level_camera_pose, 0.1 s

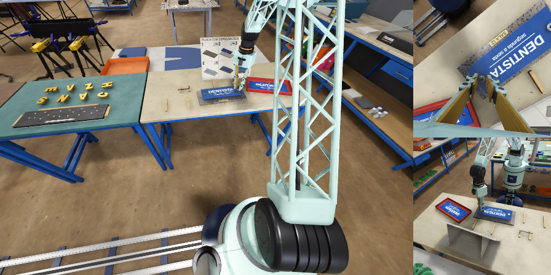R 235 611 903, 0 100 0, -82 0 58, 26. Base. Camera 1565, 0 81 58, 100 0 0
R559653476500600500418500558026 B500500500

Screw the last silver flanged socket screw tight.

R559653476500600500404500527026
